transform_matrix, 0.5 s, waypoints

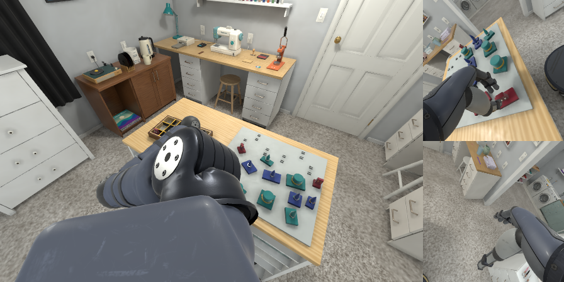R 496 -114 1293, 0 0 -100, 100 0 0, 96, tips 15 -12 123, 21 106 124, 4 106 125, -13 107 122, -28 104 102. L 156 488 936, -1 0 -100, -83 55 0, 21, tips 15 -28 125, 24 -65 125, 6 -65 125, -10 -41 66, -21 -39 60. Base. Head 79 46. Camera 65 79 1541, 13 68 -72, 98 -19 0
right matrix: 0.000 1.000 0.000 0.496 1.000 0.000 0.000 -0.114 0.000 0.000 -1.000 1.293; gripper: 0.096; thumb: 0.015 -0.012 0.123; index: 0.021 0.106 0.124; middle: 0.004 0.106 0.125; ring: -0.013 0.107 0.122; little: -0.028 0.104 0.102
left matrix: -0.553 -0.833 -0.005 0.156 -0.833 0.553 0.000 0.488 0.003 0.004 -1.000 0.936; gripper: 0.021; thumb: 0.015 -0.028 0.125; index: 0.024 -0.065 0.125; middle: 0.006 -0.065 0.125; ring: -0.010 -0.041 0.066; little: -0.021 -0.039 0.060
base: 0.000 0.000 0.000
head: 1.382 0.805

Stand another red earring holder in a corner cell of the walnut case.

right matrix: 0.000 1.000 0.000 0.496 1.000 0.000 0.000 -0.113 0.000 0.000 -1.000 1.293
left matrix: -0.551 -0.834 0.004 0.157 -0.834 0.551 0.002 0.486 -0.003 -0.002 -1.000 0.912; thumb: 0.014 -0.029 0.125; index: 0.024 -0.064 0.125; middle: 0.006 -0.064 0.125
head: 1.381 0.806
